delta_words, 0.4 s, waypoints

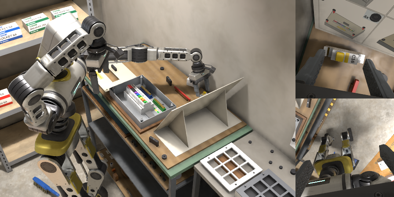R -185 748 969, 0 100 0, -19 0 -98, 110. L 263 1186 1417, 21 95 -25, -77 0 -64, 64. Base. Camera 1281, -2 66 76, 100 3 0

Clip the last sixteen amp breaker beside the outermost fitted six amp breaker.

R right 0 L down 21 tipaway 0 B500500500
